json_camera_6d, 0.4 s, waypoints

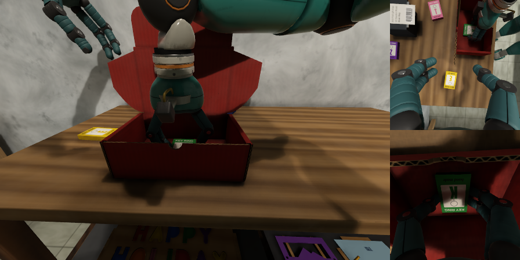R -30 36 289, 1 83 56, -100 -1 3, 51, tips 0 -37 146, 12 33 146, -12 31 147. L -202 -175 283, 43 82 37, -2 42 -91, 69, tips 0 44 146, 12 -42 147, -12 -42 147. Base. Head -24 25. Camera 178, 0 -91 -42
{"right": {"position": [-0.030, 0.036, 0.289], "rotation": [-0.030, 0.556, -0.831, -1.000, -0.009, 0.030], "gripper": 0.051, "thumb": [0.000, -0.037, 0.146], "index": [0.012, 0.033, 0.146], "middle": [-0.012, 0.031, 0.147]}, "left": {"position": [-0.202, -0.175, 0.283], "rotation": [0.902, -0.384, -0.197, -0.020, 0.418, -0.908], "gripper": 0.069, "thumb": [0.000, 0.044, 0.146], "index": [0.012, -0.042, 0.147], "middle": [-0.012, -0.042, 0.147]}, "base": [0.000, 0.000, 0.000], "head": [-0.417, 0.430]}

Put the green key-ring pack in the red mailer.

{"right": {"position": [-0.030, 0.040, 0.290], "rotation": [-0.028, 0.558, -0.829, -1.000, -0.012, 0.025], "gripper": 0.037, "thumb": [0.000, -0.028, 0.144], "index": [0.012, 0.030, 0.146], "middle": [-0.012, 0.022, 0.145]}, "left": {"position": [-0.203, -0.175, 0.283], "rotation": [0.900, -0.390, -0.194, -0.013, 0.420, -0.907], "gripper": 0.069, "thumb": [0.000, 0.044, 0.146], "index": [0.012, -0.043, 0.147], "middle": [-0.012, -0.043, 0.147]}, "base": [0.000, 0.000, 0.000], "head": [-0.415, 0.423]}
